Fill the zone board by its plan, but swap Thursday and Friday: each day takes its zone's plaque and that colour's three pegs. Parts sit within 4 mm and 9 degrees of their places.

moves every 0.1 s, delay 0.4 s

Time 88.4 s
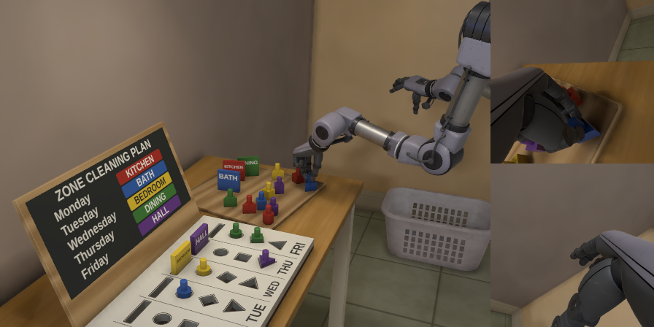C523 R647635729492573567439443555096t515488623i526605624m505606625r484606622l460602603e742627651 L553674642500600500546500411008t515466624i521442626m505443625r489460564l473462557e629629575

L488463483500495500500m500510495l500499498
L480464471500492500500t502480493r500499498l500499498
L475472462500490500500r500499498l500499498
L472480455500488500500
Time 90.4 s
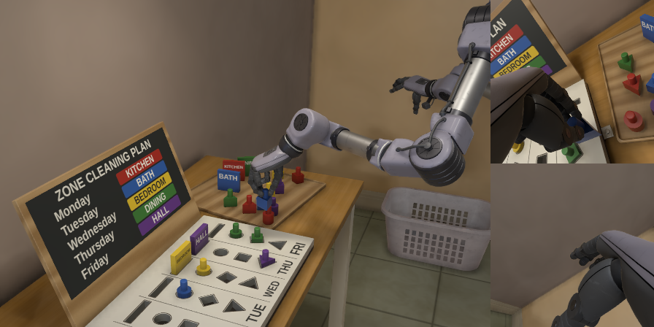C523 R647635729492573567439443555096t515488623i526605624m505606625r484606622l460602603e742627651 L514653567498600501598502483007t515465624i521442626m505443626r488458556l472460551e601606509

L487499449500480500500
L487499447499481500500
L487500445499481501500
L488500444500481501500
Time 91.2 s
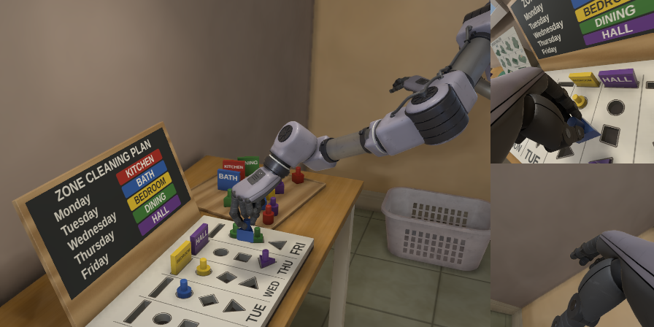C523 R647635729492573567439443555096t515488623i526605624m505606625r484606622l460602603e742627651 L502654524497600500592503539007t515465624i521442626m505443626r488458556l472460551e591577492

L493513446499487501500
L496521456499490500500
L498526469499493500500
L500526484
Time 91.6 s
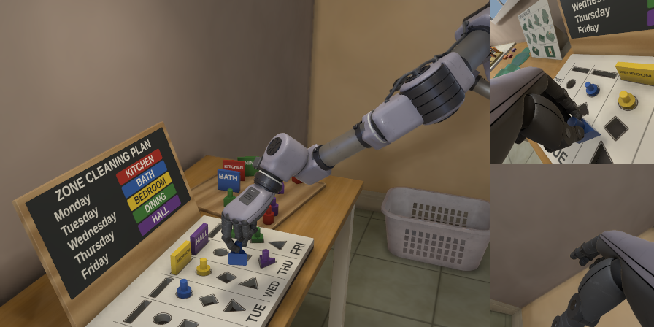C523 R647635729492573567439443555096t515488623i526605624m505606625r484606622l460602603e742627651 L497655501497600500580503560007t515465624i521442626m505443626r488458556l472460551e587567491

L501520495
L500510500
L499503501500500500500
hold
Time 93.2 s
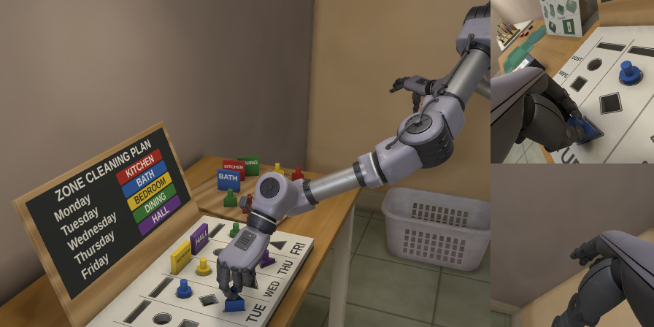C523 R647635729492573567439443555096t515488623i526605624m505606625r484606622l460602603e742627651 L495670483498600499569502572007t515465624i521442626m505443626r488458556l472460551e592593503

L500505500t501495499i500503499m500503499
L500505500t500501500i500499500m500499500r500501500
Lr500501500
Lt500501500i500499500m500499500
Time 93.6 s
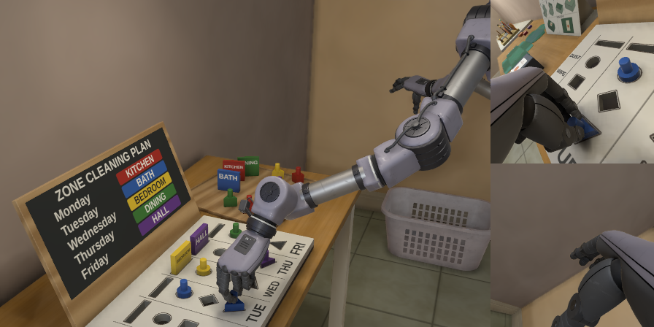C523 R647635729492573567439443555096t515488623i526605624m505606625r484606622l460602603e742627651 L495672483498600499569502572007t515465624i521442626m505443626r488458556l472460551e591596505

Li500499500m500499500
Lt500503500i500497500m500497500
Lt500506499i501493499m500492499r500501503l500501502
Lt500507499i501492499m500490499r500501505l500501504
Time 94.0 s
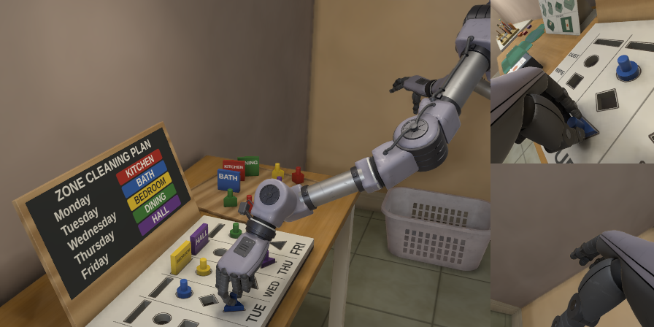C523 R647635729492573567439443555096t515488623i526605624m505606625r484606622l460602603e742627651 L495674483498600499569503572011t515467625i522440626m505442626r488458556l472460551e591597507

Lt500504500i500495500m500494500r500501505l500502506
Lt500501500m500498500r500501506l500501505
L500497500r500500505l500501504
L500490500i500501500m500501500r500500504
L501481504l500500502
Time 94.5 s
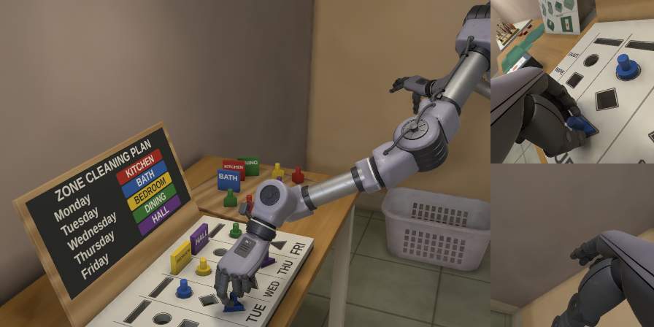C523 R647635729492573567439443555096t515488623i526605624m505606625r484606622l460602603e742627651 L495674483498600499569503572023t515472624i522434625m505435625r488459559l473461553e591597507

L502474515500501500500
L504477530500503500500
L507487544501505499500
L510495554501506499500
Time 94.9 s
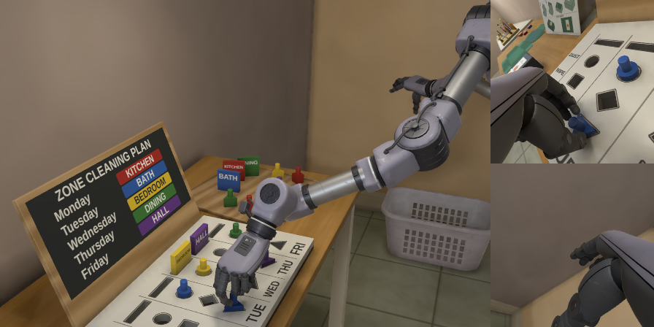C523 R647635729492573567439443555096t515488623i526605624m505606625r484606622l460602603e742627651 L495672483498600499569503572026t515473624i522433626m505433625r489460565l473463558e591596505

L510499555500506499500
L509500555500506500500
L509500556501507500500
L509501557501508499500
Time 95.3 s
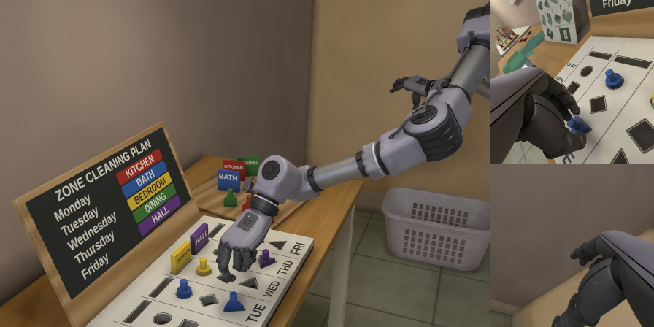C523 R647635729492573567439443555096t515488623i526605624m505606625r484606622l460602603e742627651 L497663494497600499572503569025t515473624i522433626m505433625r489460566l473462560e593587497

L509501554500508499500
L509501555500509499500
L509501556501509499500
L509500556501509500500
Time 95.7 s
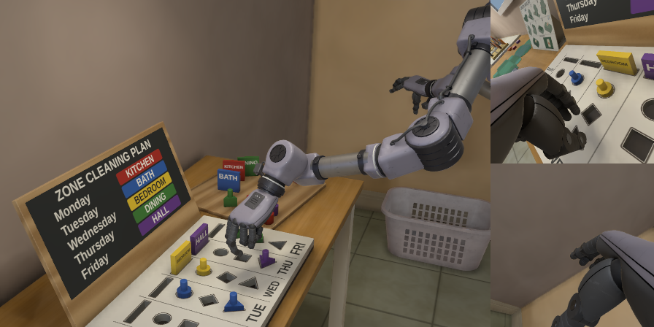C523 R647635729492573568439443555096t515488623i526605624m505606625r484606622l460602603e742627651 L501663518497600499578503563025t515473624i522433626m505433625r489460566l473462560e596595501

L509500554500509500500
L510501554500510499500
L509501555500510499500
L509500556500510500500
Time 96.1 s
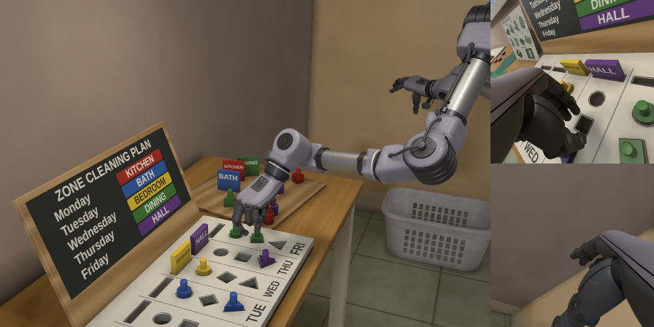C523 R647635729492573568439443555096t515488623i526605624m505606625r484606622l460602603e742627651 L505663541499600499585501552025t515473624i522433626m505433625r489460566l473462560e599608514

L509500555501509500500
L509501555501509499500
L509501554500508499500
L509500554500508500500
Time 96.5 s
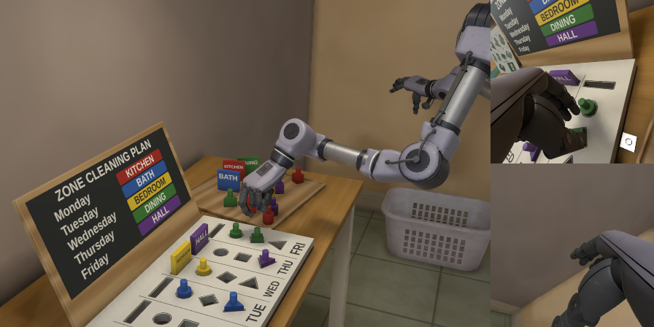C523 R647635729492573568439443555096t515488623i526605624m505606625r484606622l460602603e742627651 L509663564499600499592501540025t515473624i522433626m505433625r489460566l473462560e602619531

L510501556500507500500
L509501555500507500500
L509502555500506500500
L508502551501505500500
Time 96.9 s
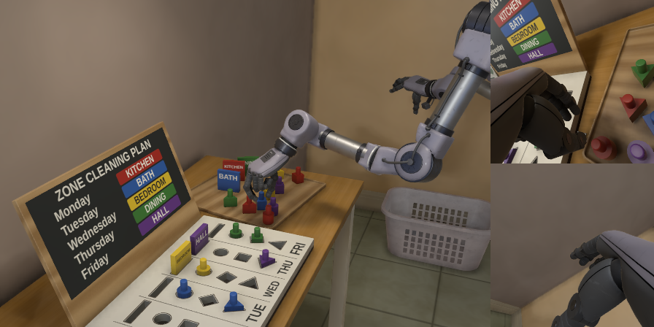C523 R647635729492573568439443555096t515488623i526605624m505606625r484606622l460602603e742627651 L512663587500600500596500528025t515473624i522433626m505433625r489460566l473462560e606625551

L508503546501505500500
L506504536500504500500
L504506524
L502505513501501500500
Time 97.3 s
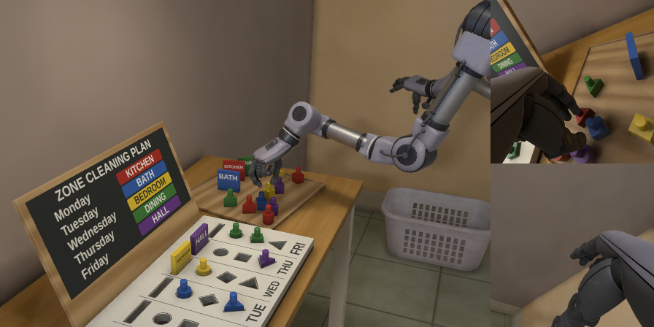C523 R647635729492573568439443555096t515488623i526605624m505606625r484606622l460602603e742627651 L516663610500600499598500518025t515473624i522433626m505433625r489460566l473462560e609625571

hold
L501501500
hold
hold
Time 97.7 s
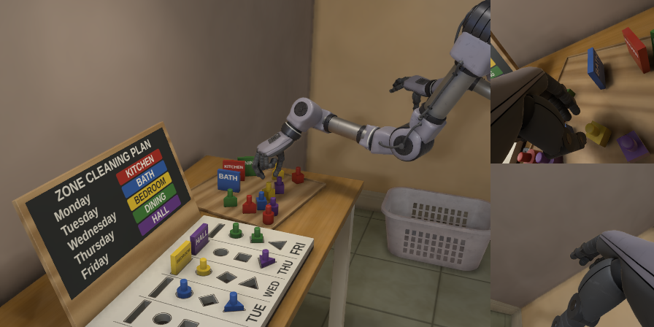C523 R647635729492573568439443555096t515488623i526605624m505606625r484606622l460602603e742627651 L519665626500600499599500513025t515473624i522433626m505433625r489460566l473462560e611623583

L499506500
L499512499
L499515499
L500515499t500499500i500503500m500502500
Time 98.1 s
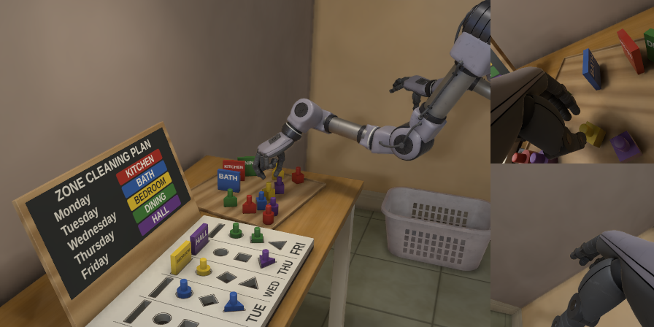C523 R647635729492573567439443555096t515488623i526605624m505606625r484606622l460602603e742627651 L519666627500600500599500512025t515473624i522433626m505433625r489460566l473462560e611623584

L500513500t500496500i499506500m500505500
L500510500m500505500
L500506500t500496501i499506500m500505500
L500503500t500497501i499506500m500505500
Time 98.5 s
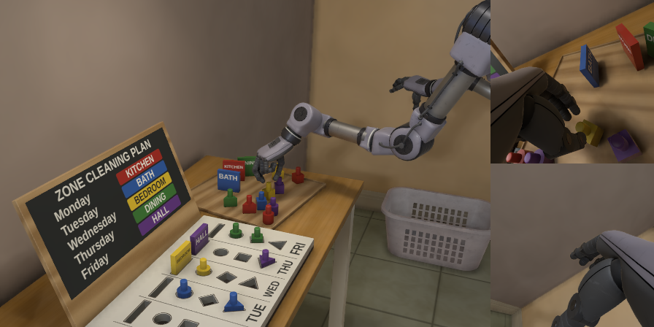C523 R647635729492573567439443555096t515488623i526605624m505606625r484606622l460602603e742627651 L519670627500600500599500512025t515473624i522433626m505433625r489460566l473462560e611623584

L500502500t500496500i499506500m500505500
Lt500494500m500505500
Lt500499499i500501499m500505500
Lt501495498i500505498m500502499
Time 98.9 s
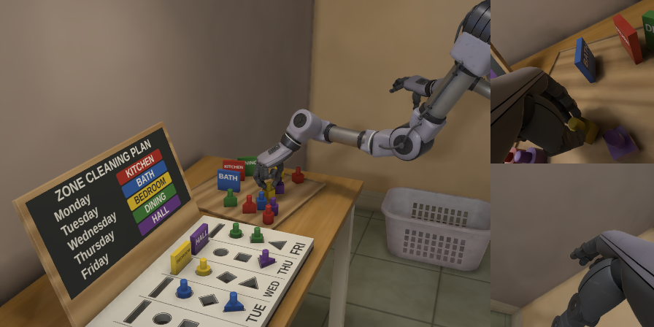C523 R647635729492573567439443555096t515488623i526605624m505606625r484606622l460602603e742627651 L519674627500600500599500513016t515470624i522439626m505438625r489460566l473462560e611623584

Lt502487496i499509497m500505497r500500498l500500498
Lt502482495i499510497m500505496r500500497
L500499500t502483495l500500497
L500493500r500500497
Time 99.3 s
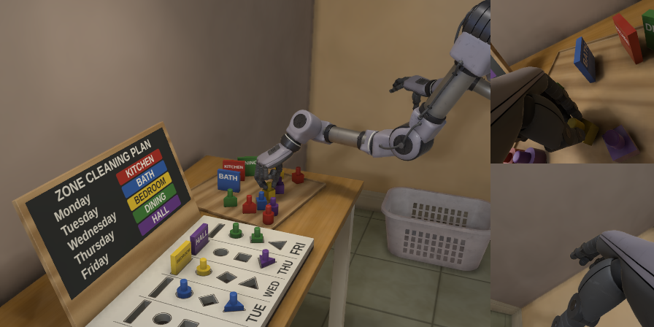C523 R647635729492573567439443555096t515488623i526605624m505606625r484606622l460602603e742627651 L519674627500600500599500513010t514468625i521443626m505443626r489460566l473462560e611623584

L500485498t502485495m500506497r500500497l500500498
L498473492l500500498
L495465484r500500497l500500498
L492465472t502484495i499511496l500500498
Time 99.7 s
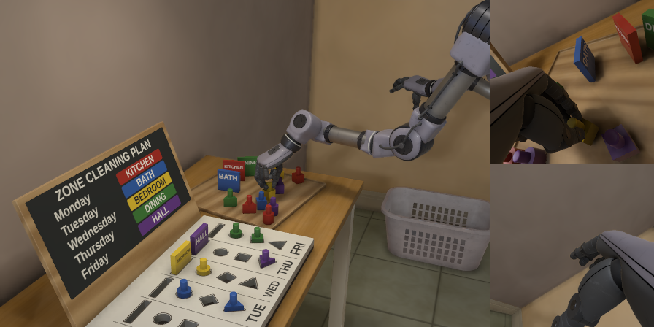C523 R647635729492573567439443555096t515488623i526605624m505606625r484606622l460602603e742627651 L519674627500600500599500512008t515467624i521443626m505444625r489460563l473462558e611623584

L490470460t502482494m500507497r500499497l500499498
L489478452499499500500t502484495m500506497l500499498
L487484449t502485495i499510496r500499498l500499498
L487491449500499500500r500499499l500499498
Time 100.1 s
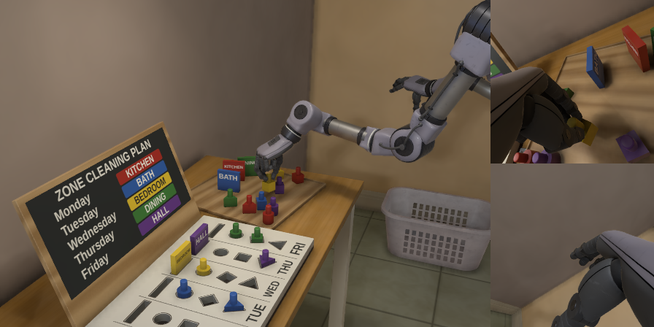C523 R647635729492573567439443555096t515488623i526605624m505606625r484606622l460602603e742627651 L518665624500600501599500512008t515467624i521443626m505444625r489460560l473462555e611623581

L487495447500499500500m500506498r500499499
L488498447
L487499447500499500500
L487500447500498501500
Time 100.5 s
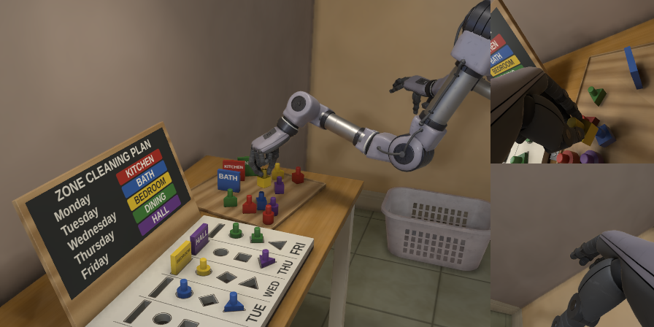C523 R647635729492573567439443555096t515488623i526605624m505606625r484606622l460602603e742627651 L514655605499600500599501513008t514467624i521443626m505444625r488459557l473461552e606625566

L487500448
L487500449500499501500
L487500448500499501500
L487499446
